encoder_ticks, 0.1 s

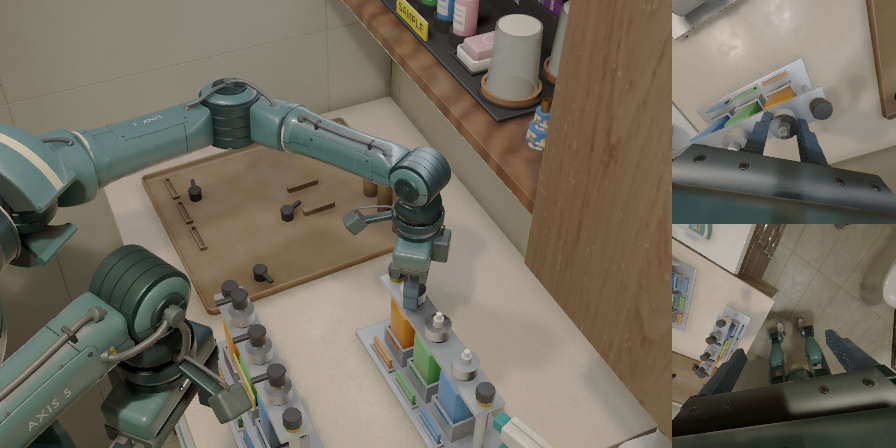R joints 119 15 -92 87 118 -97 74, 416 -9 353, 0 0 -100, 0 -100 0, 110. L joints 76 64 -74 78 84 -93 -158, 495 453 141, 0 0 -100, -17 99 0, 36. Torso joints 463. Base. Camera 750 -380 1063, -30 67 -67, 92 39 -2
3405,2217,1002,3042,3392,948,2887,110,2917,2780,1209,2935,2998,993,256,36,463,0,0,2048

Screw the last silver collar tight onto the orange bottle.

3405,2217,1002,3042,3392,948,2887,110,2914,2783,1212,2942,2995,998,162,26,463,0,0,2048
